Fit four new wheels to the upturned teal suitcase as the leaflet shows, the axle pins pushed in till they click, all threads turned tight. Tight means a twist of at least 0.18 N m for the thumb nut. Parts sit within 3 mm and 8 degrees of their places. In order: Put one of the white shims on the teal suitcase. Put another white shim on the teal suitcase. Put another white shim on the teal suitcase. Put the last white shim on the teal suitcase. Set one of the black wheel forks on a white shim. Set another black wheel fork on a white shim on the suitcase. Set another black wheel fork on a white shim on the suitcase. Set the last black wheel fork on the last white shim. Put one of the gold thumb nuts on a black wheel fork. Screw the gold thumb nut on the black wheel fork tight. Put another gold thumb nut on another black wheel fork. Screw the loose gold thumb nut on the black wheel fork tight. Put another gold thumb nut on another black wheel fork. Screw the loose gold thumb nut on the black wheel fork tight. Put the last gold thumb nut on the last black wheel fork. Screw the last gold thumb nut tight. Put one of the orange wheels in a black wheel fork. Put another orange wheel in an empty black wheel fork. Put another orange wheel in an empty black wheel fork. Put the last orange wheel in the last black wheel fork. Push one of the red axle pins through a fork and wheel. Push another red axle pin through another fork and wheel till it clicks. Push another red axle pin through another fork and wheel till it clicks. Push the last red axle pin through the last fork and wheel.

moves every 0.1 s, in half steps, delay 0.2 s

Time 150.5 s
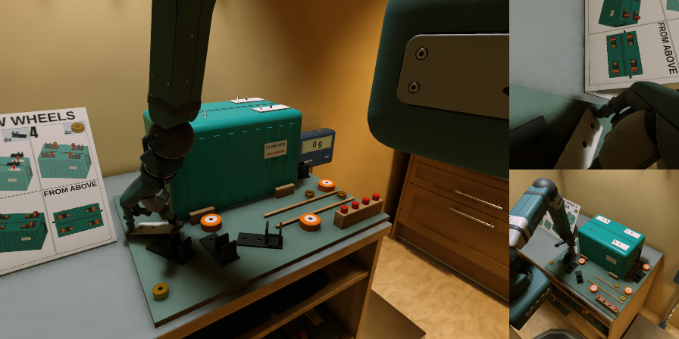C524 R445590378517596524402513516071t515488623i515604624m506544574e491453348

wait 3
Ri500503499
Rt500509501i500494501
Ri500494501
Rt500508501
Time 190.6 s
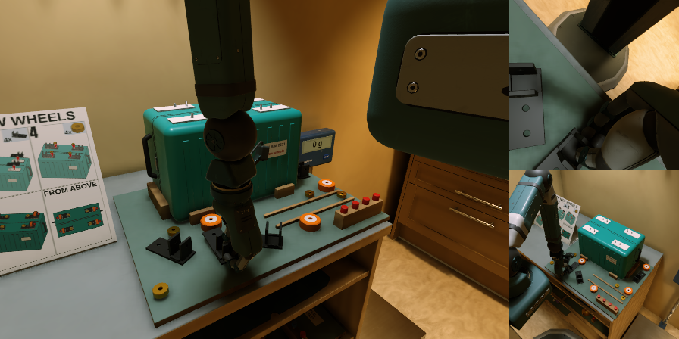C524 R489585355464580548548560436009t516536624i521560625m504558625e493438345

R499438503500502500500
R497422503500506500500
R492406507501516504500
R487394513502524506500
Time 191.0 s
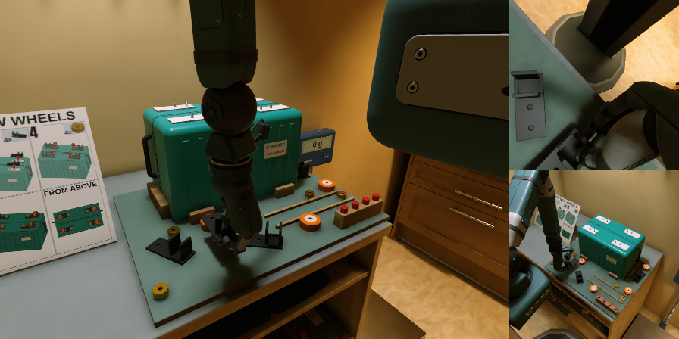C524 R489572355464580549547560435009t516536624i521560625m504558625e498425342

R483392518502530506500
R479396524503534508500
R476406529503536508500
R471416533503538508500
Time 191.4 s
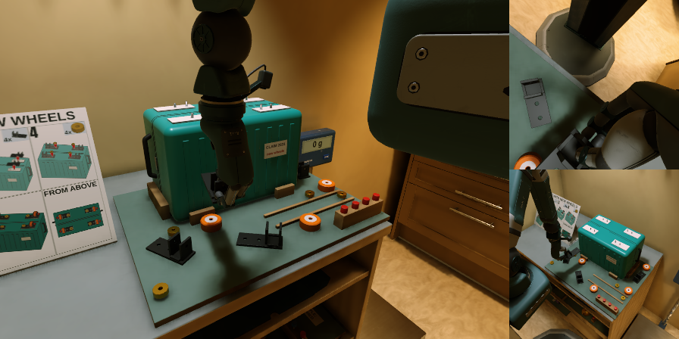C524 R486550359472577557530564429009t516536624i521560625m504558625e509406335

R467426539501540508500
R465438546500538506500
R459448554500538506500
R456456557500538506500
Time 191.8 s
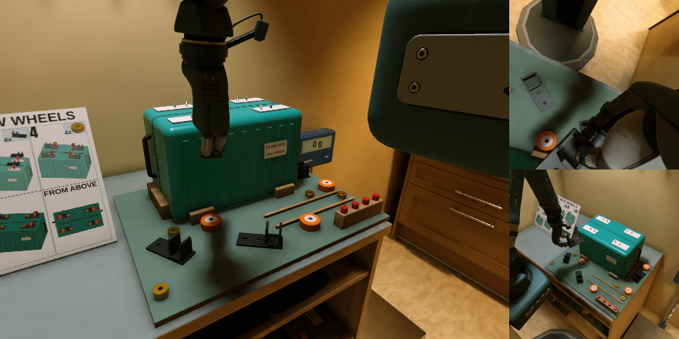C524 R479534367485576564506565424008t516536624i521560625m504558625e518398332

R453464562500538506500
R452472565500538506500t499500500
R450478570500540506500
R448480572500540506500
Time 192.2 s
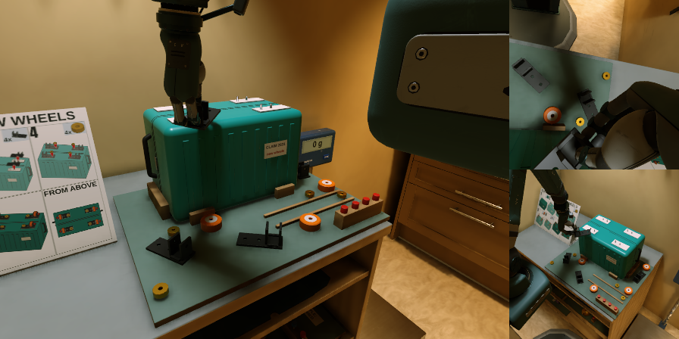C524 R470526380500576566482564426008t515536624i521560625m504558625e518399335

R447484573500538506500t500501500
R445486576501538508500
R444488578499538509500
R443490581498538507500i500498500
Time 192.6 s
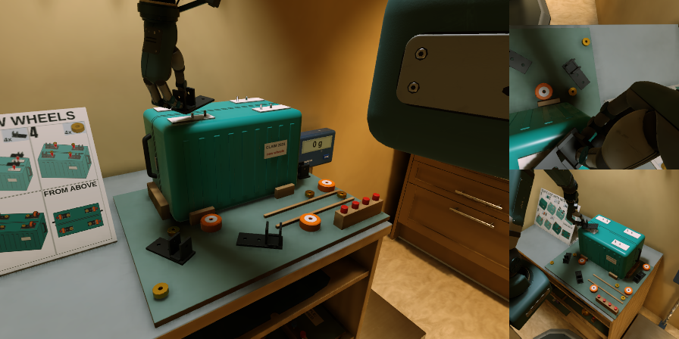C524 R459522395515577562458562434009t515536624i521560625m504558625e513406341

R443492581498538507500m500499500
R443494581499538509500
R443494582499538509500t500501500
R442496585499538509500t500502500i500499499m500499500
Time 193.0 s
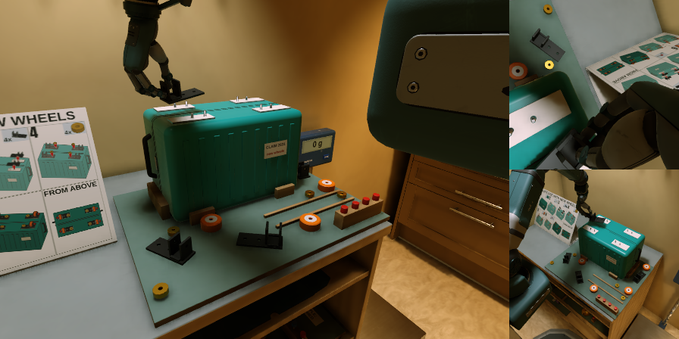C524 R447520411529579555438559448008t515536624i521559625m504558625e507420350

R445496580499534509500
R453496569501528508500
R474496541502516506500t500501500
R491496516501506504500
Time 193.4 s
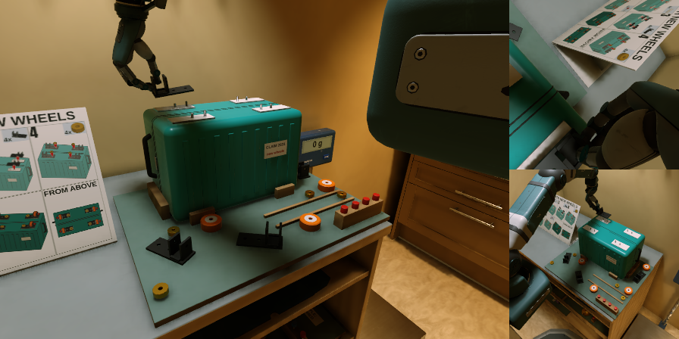C524 R437520426537581545424555464006t515537624i521559625m504557625e502442358

hold
Rt501500500
R501500497499496498500
R508508485495488491500
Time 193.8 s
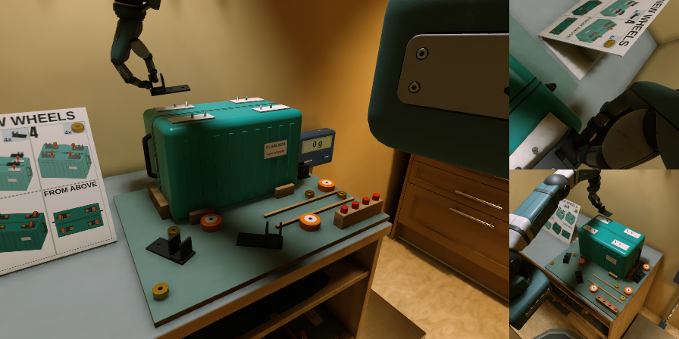C524 R435520428537582544422554467007t515536624i521559625m504557625e501446359

R514514472491478486500i500500501
R516516471491478486500t499500500
R513516481494484489500
R508514491496492495500
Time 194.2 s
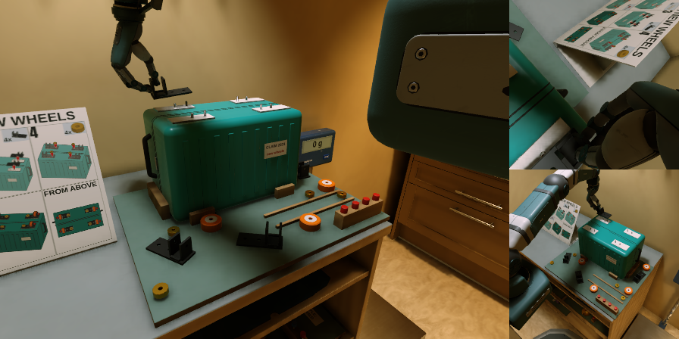C524 R438522424538580545432558455007t516536625i521560626m504557625e500446358

R503512497i500499499
R500510500499500498500
R500508500
R500508500
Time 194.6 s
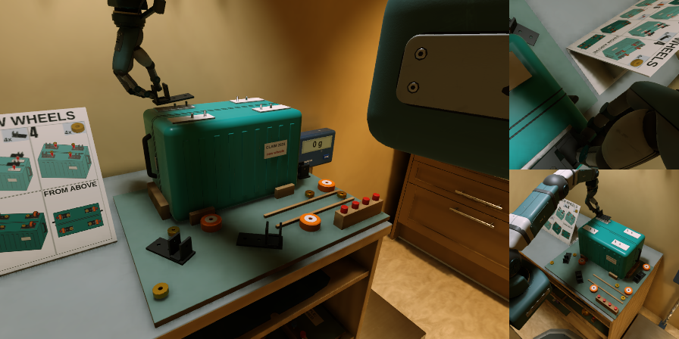C524 R439525423539580545435559452008t515535625i521559625m504557625e500448358

R502506499500500500500
R502506499
R500504500t500501499
R500506500
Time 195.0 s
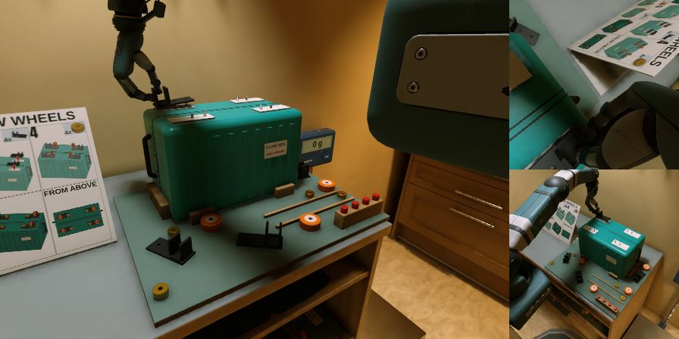C524 R439526423539580545435559452008t515535625i521559625m504557625e500449358

R500506500
hold
Rt500502500i500499500
Rt501503500
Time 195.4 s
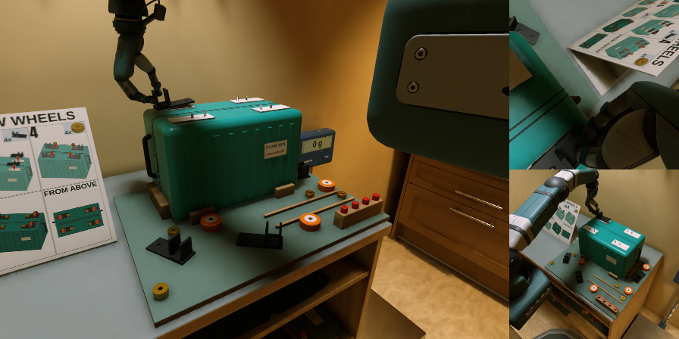C524 R439527423539580545435559452008t515536624i521559625m504557625e500449358

hold
Rt500502500
Rt500500499
Rt500498500i500501500m500501500
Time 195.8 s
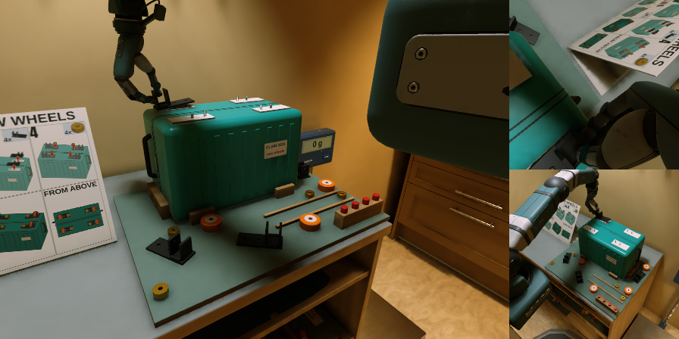C524 R439527423539580545435559452007t515537624i521559625m504557625e500449358

Rt500496500i500504500m500504500
Rt500494500i500506500m500506500
Ri500504500
Ri500501500
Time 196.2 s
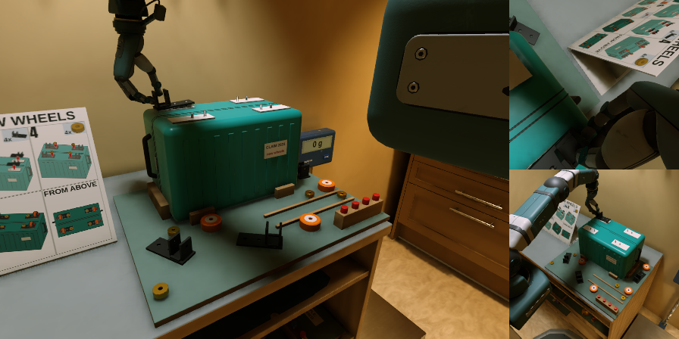C524 R439527423539580545435559452014t515533624i521562625m504560625e500449358

Rm500502500
hold
Ri500501500
Ri500501500
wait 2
R501462497500506500500
R504428494498512501500
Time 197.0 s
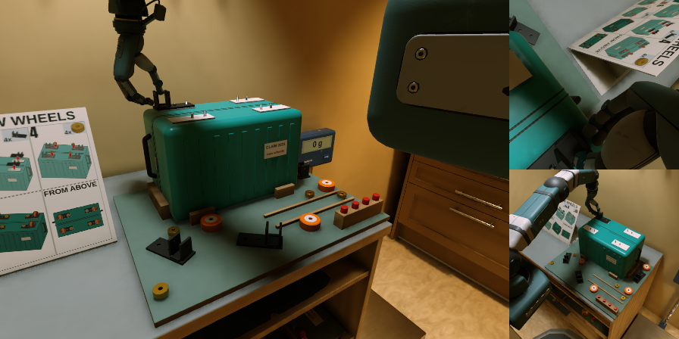C524 R439527423539580545435559452019t515530624i521564625m504564625e500449358

R513432487499526503500
R521464482497540503500
R527484480495552504500
R531492479495560504500
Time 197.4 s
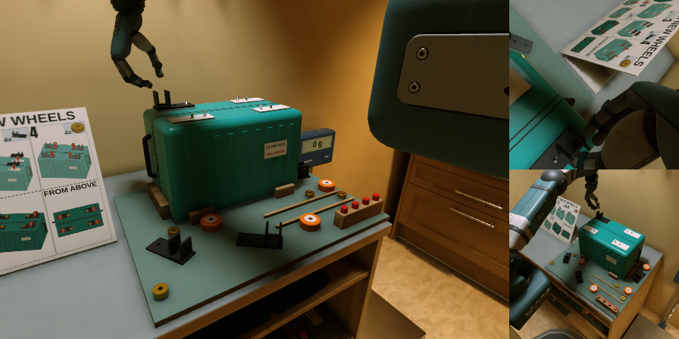C524 R441516420545581537427557463019t515530624i521564625m504564625e502438357

R535496478495564504500
R537500477495564504500
R538504476495564504500
R541504478495564504500
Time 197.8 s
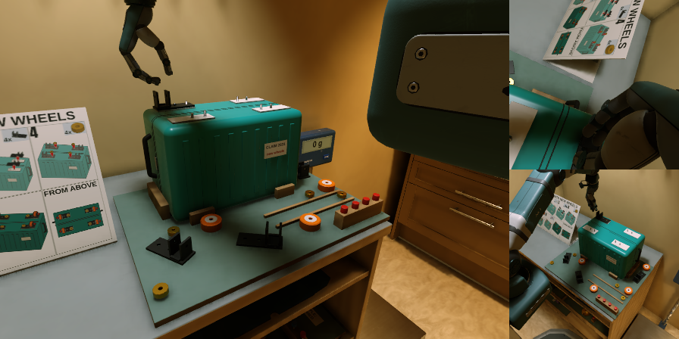C524 R449515414554584511416554497019t515530624i521564625m504564625e506428356

R541506478494562502500
R543508477494562502500
R543510477495564504500
R544512475495564504500
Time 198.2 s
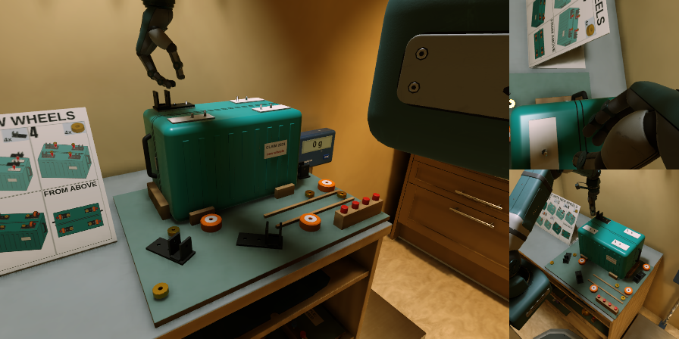C524 R457517409550585483422553533019t515530624i521564625m504564625e512419354

R546512474495564504500
R548514473495564504500
R550516473495564504500
R549518471495564504500
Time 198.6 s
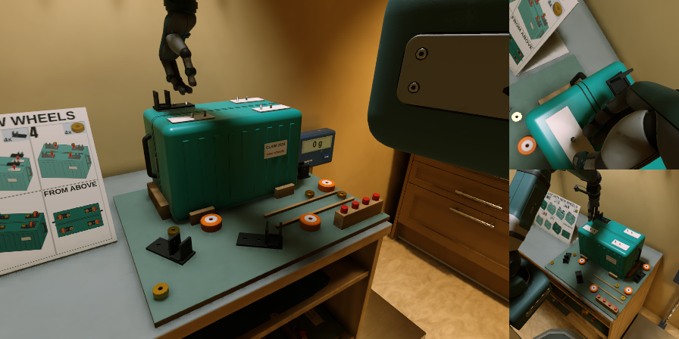C524 R466519402535585460444553564019t515530624i521564625m504564625e518412352

R549518471495564504500
R549520471494564502500
R549524471494562502500
R551526470496562501500
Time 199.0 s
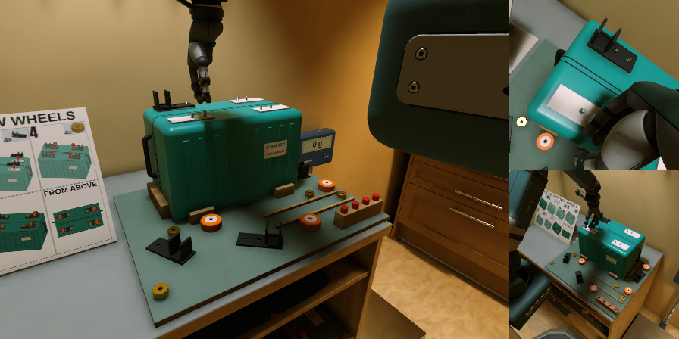C524 R476523396511584447477554581019t515530624i521564625m504564625e523405350

R551528470497564503500
R550532468496564501500
R549536469496564501500
R549538469496564501500
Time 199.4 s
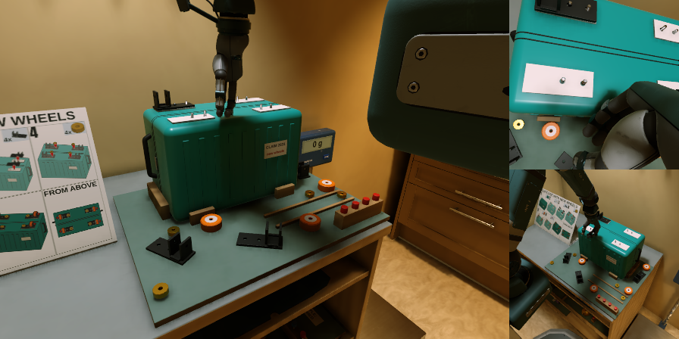C524 R485529389484582446515556581019t515530624i521564625m504564625e527402349

R549540469496562501500
R550544468496564501500
R549548469496564501500
R548552467496564499500
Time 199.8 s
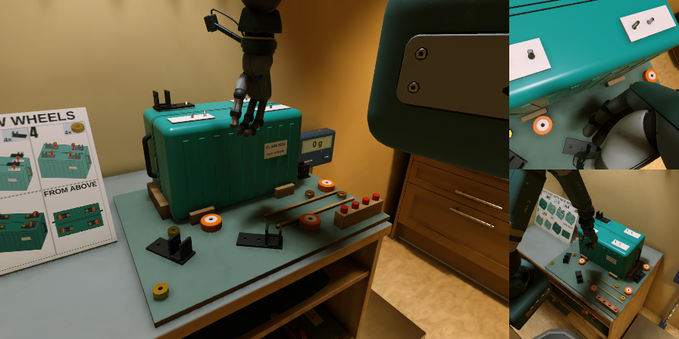C524 R495538383459581457549559565019t515530624i521564625m504564625e529401350

R546556468496564499500
R546558468496564499500
R546564468496562499500
R545570466496562499500
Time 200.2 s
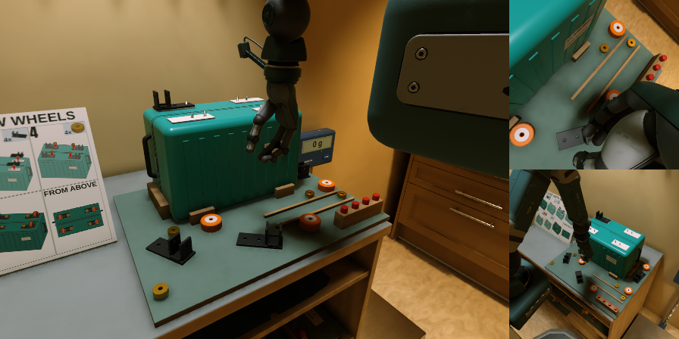C524 R504549377444580478572561534019t515530624i521564625m504564625e528406355

R540574469497558499500
R535578473497550499500
R526578478497536499500
R516572486497524499500
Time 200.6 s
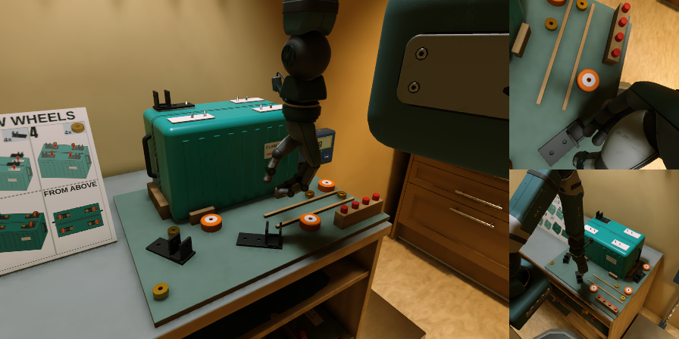C524 R512565372439580500580561501019t515530624i521564625m504564625e524418363

R509544495500512500500
R502516499
hold
hold
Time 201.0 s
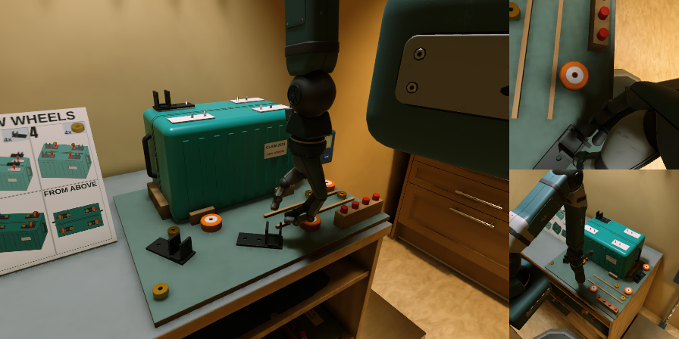C524 R515575370440580507579560491019t515530624i521564625m504564625e521428368

R500516500
R499532498
R499540498
R501538497
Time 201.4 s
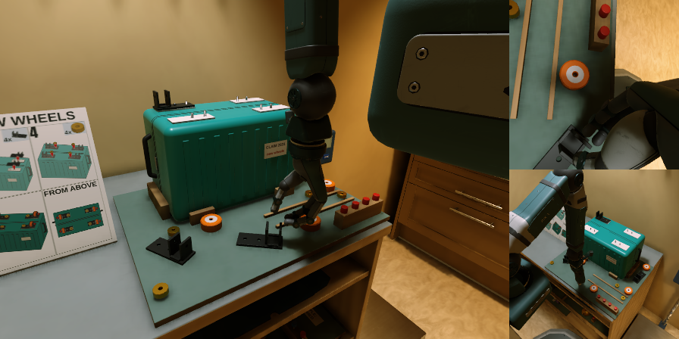C524 R515578370440580507579560492019t515530624i521564625m504564625e520431369

R502532499
R500524500
R500520500
R500516500
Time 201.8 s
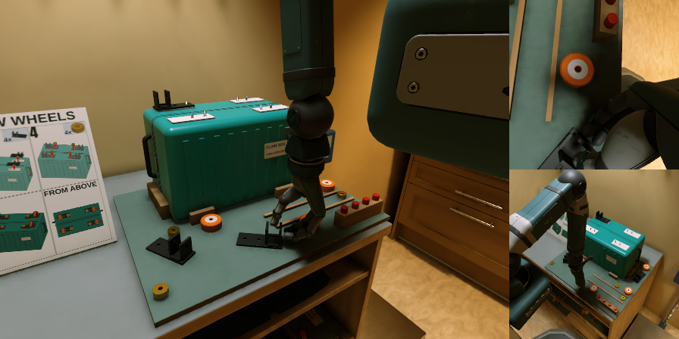C524 R515585370440580507579560492019t515530624i521564625m504564625e519438371

R500508500
hold
hold
Rt500504500i500496500m500495500
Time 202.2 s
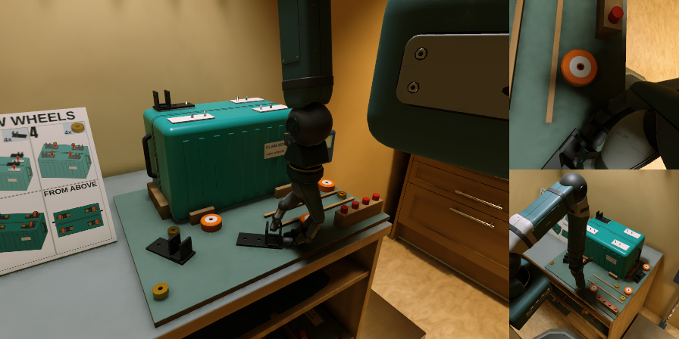C524 R515587370440580507579560492019t515530624i521564625m504564625e518440372

hold
Rt500504500i500495500m500495500
Rt500501500i500499500m500499500
Rt500501500i500499500
Rt500502499i500499499m500499499
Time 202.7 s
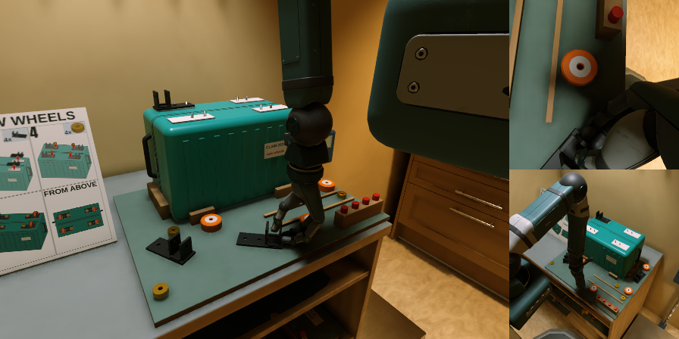C524 R515587370440580507579560492012t515533624i521560625m504560625e518440372

hold
Ri500499500
Rm500499500
hold
R500490500
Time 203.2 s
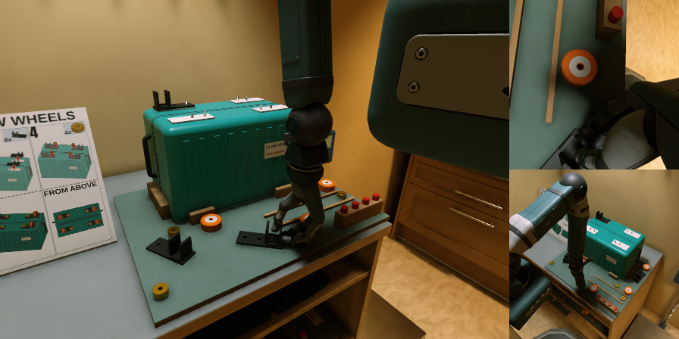C524 R515587370440580507579560492010t516534624i521559625m504559625e518440372

R500478500
R500466500
R500458500
R500444506
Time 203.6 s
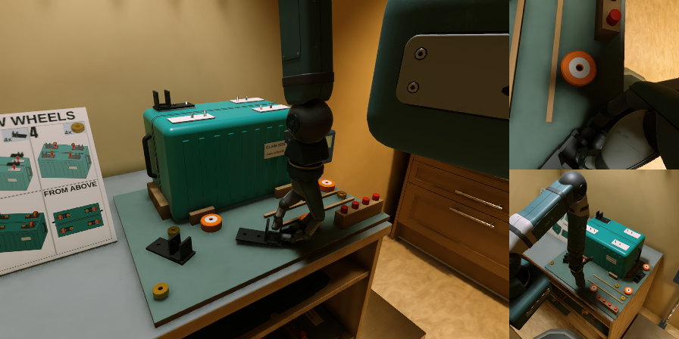C524 R515584370440580507579560492010t516534624i521559625m504559625e519436371

R503430514500498500500
R505416526500494500500
R506410538500492500500
R507408551500490500500
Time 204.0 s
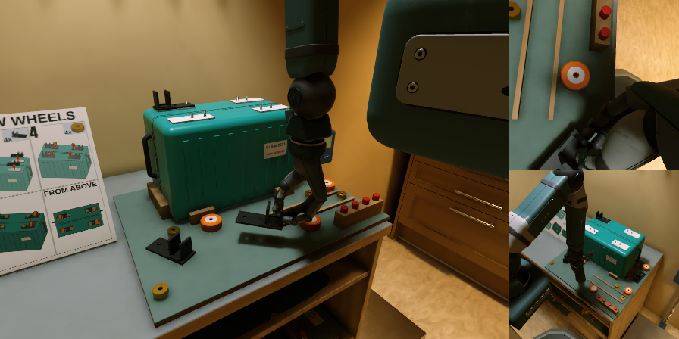C524 R515571372440580506579560492010t516534624i521559625m504559625e524422366

R507410559500486500500
R505414566500484500500
R505416570500484500500
R504420575500482500500
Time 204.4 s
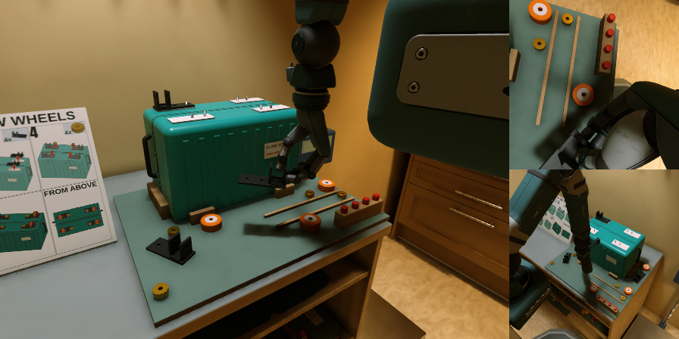C524 R516552382440580501580560499010t516534624i521559625m504559625e535406359

R504424579500480500500
R501430584500480500500
R500436589500480500500
R499446596500480500500
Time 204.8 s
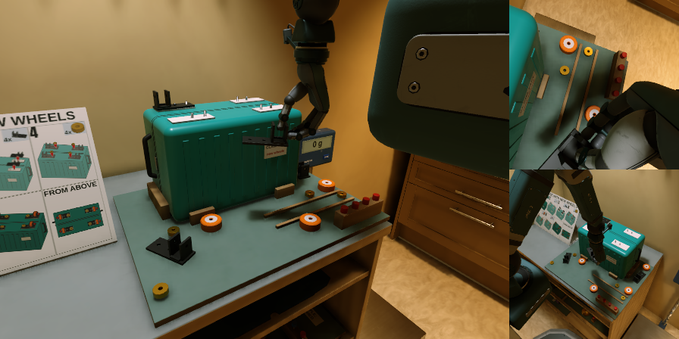C524 R517535398440580493579560510010t516534624i521559625m504559625e543399355

R493454599500480500500
R490462603500480500500
R487470606502480499500
R485480606502478499500t500501500
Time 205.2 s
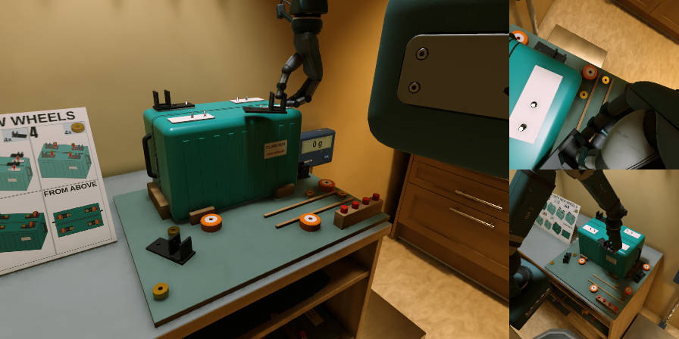C524 R516524418442580484577560521010t516534624i521559625m504559625e545403359

R483488607500480500500
R481492606500480500500
R478496604503482501500
R481498593503484501500
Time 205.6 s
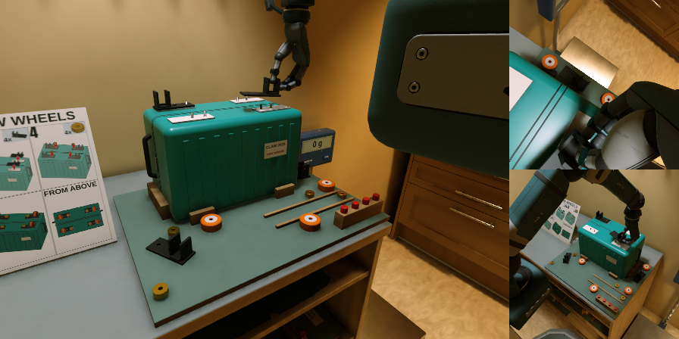C524 R513520440445580474573560532010t516534624i521559625m504559625e543416370

R483500575503486501500
R490500546
hold
hold
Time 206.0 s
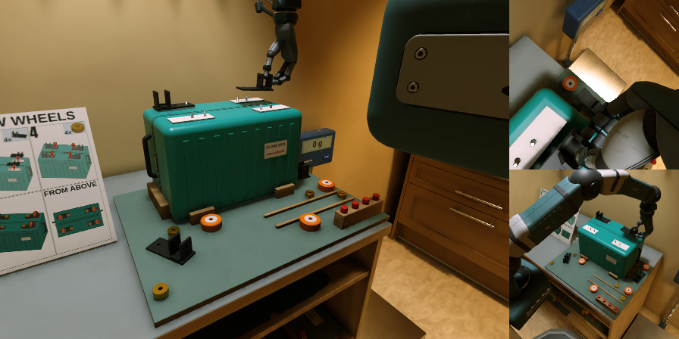C524 R509520457449580468568560541009t516535624i521559625m504558625e541431379

hold
R482508523500494500500
R465518546497486499500
R469524540496486499500
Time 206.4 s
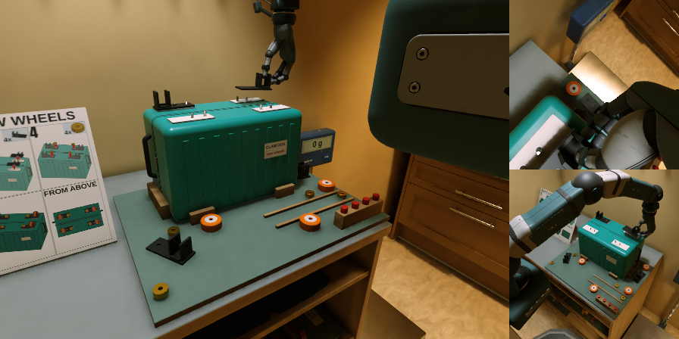C524 R509520458449580469568560542009t516535624i521559625m504558625e541434380

R485522518
R498514501
R501510497
R500514500
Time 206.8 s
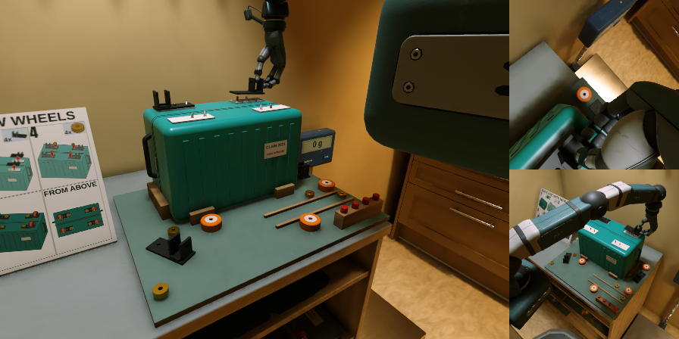C524 R504525464452579463565561545009t516535624i521559625m504558625e538450383

R499516503
R500510500
hold
R500500500
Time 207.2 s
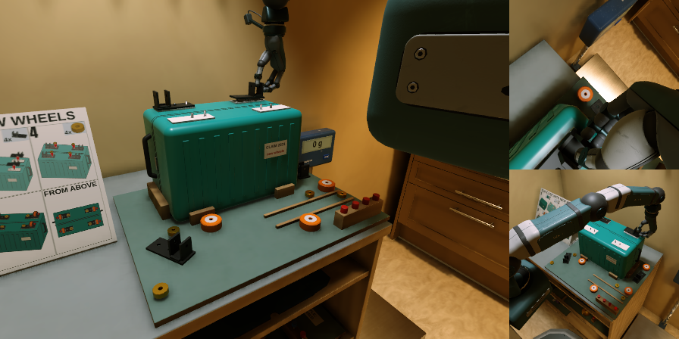C524 R504527464451580464565561545009t516535624i521559625m504558625e538451384

hold
hold
hold
Rt500499500i500501500
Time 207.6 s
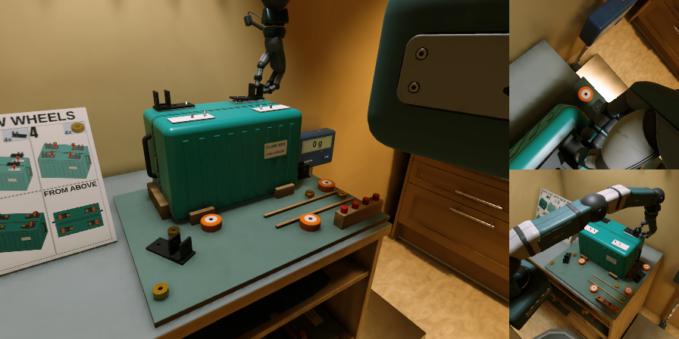C524 R504528464451580464565561545009t516535624i521559625m504558625e538452384

Rt500497500i500503500m500503500
Rt500496500i500504500m500504500
hold
hold
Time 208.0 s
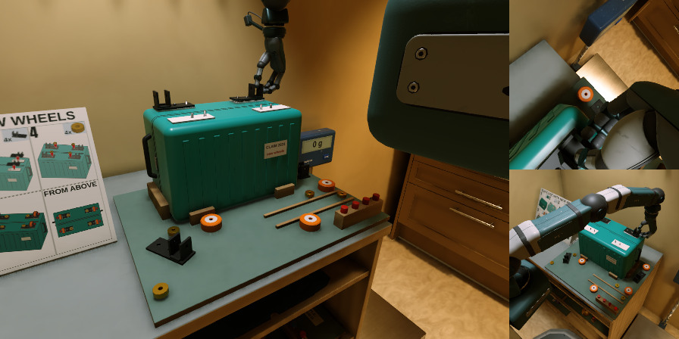C524 R504528464451580464565561545014t515532624i521562625m504561625e538452384

Ri500501500m500502500
hold
Rt500499501
Rm500501500
hold
R504478499500504500500
R511446496500508500500
R525444492500520500500
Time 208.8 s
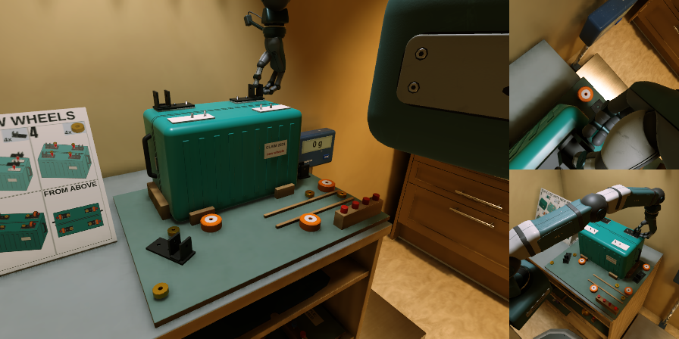C524 R504527464451580464565561545019t515530625i521564625m504564625e538450383

R541472484500534500500
R552502480500546500500
R558522478500554500500
R557536476500558500500
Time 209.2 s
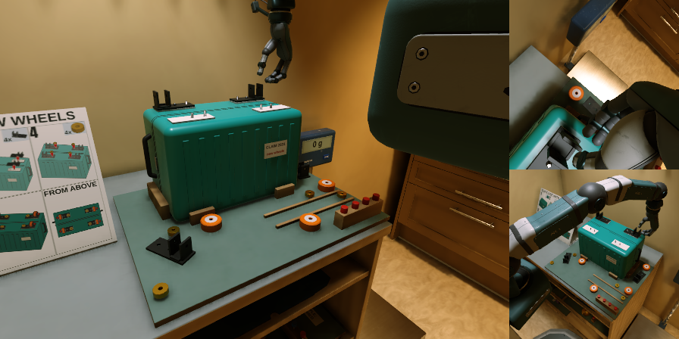C524 R510519463446580474573560533019t515530625i521564625m504564625e542435380

R557548474500560500500
R552560474500562500500
R550568473500562500500
R546578474500562500500
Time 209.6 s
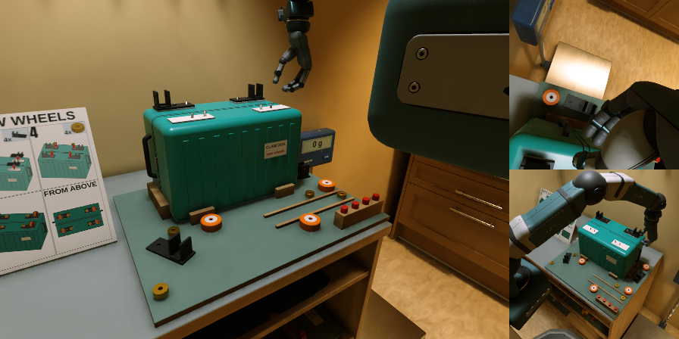C524 R522527459440580499580560500019t515530625i521564625m504564625e547428378

R544584475502562499500
R540590474500560500500
R538596475500558500500
R532600476500552500500
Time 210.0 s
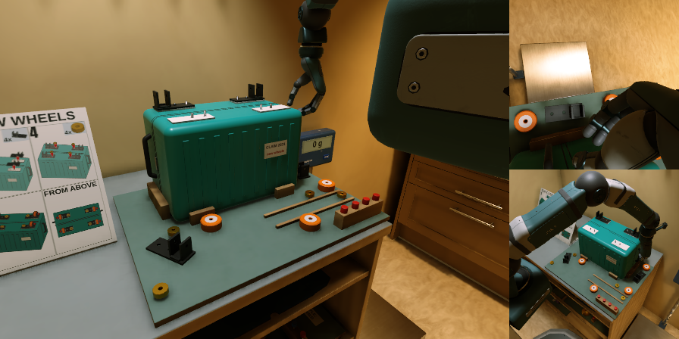C524 R532544454446580526572560465019t515530625i521564625m504564625e550430380

R527600480500546500500
R520592485500534500500
R514582491502522499500
R507558496502510499500
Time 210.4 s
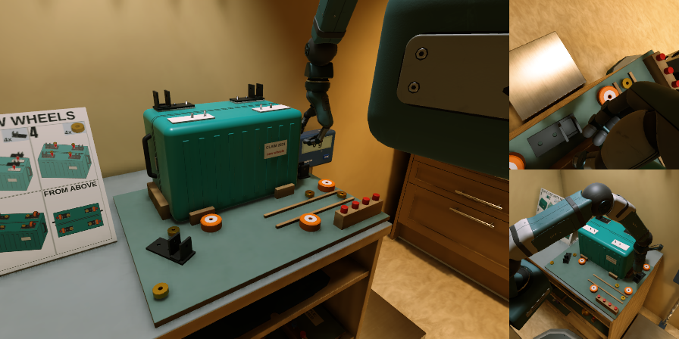C524 R539565451459580543555560442019t515530625i521564625m504564625e551442384

R501526497500504500500
hold
hold
R500500500
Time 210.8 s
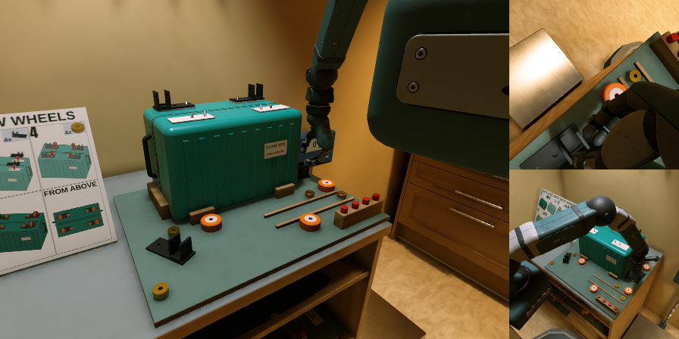C524 R540575450462580547550560438019t515530625i521564625m504564625e551447386

R498516501
R497530499
R497538497
R499538498
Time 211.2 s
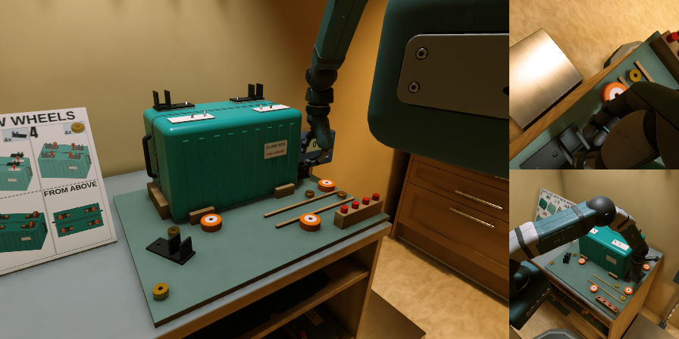C524 R540577450462580547550560438019t515530625i521564625m504564625e550450386

R499534498
R500526500
R500518500
R502516499
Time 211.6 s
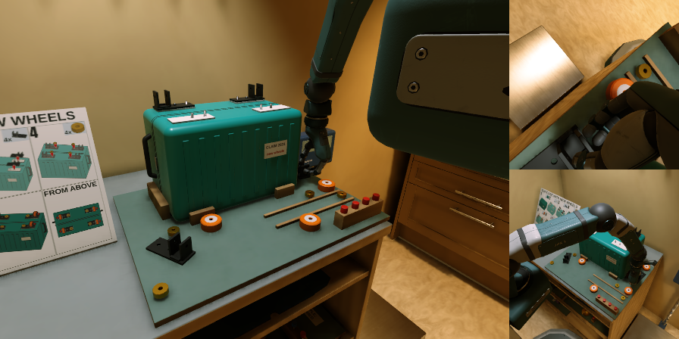C524 R539585450462580547550560438019t515530625i521564625m504564625e550456387

R500508500
R500504500
hold
R500500500
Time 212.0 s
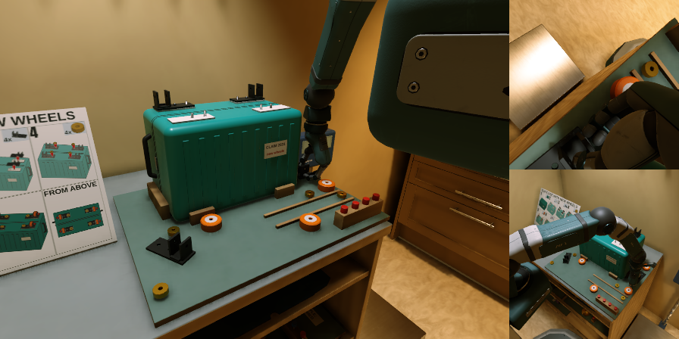C524 R539587450462580547550560438019t515530625i521564625m504564625e550458387

Rt500506500i500495500m500496500
hold
Ri500495500m500496500
Rt500502499i500499499m500501500
